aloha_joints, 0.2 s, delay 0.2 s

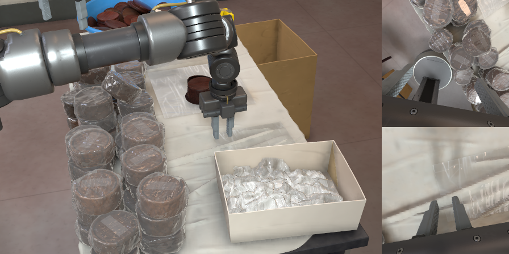R joints 95 42 -124 76 -58 12 -102, 584 -422 790, 4 4 -100, 74 -68 0, 25. L joints 144 -14 -130 94 -29 48 -154, 454 -57 1079, 0 0 -100, 0 -100 0, 110. Torso joints 686. Camera -423 -1016 1617, 68 47 -57, 54 -84 -4
[2.514, -0.244, -2.268, 1.648, -0.507, 0.836, -2.681, 1.00, 1.657, 0.735, -2.167, 1.320, -1.005, 0.202, -1.773, 0.23, 0.686]

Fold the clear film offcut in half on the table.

[2.513, -0.244, -2.268, 1.648, -0.507, 0.836, -2.681, 1.00, 1.653, 0.734, -2.168, 1.315, -1.002, 0.203, -1.774, 0.23, 0.686]
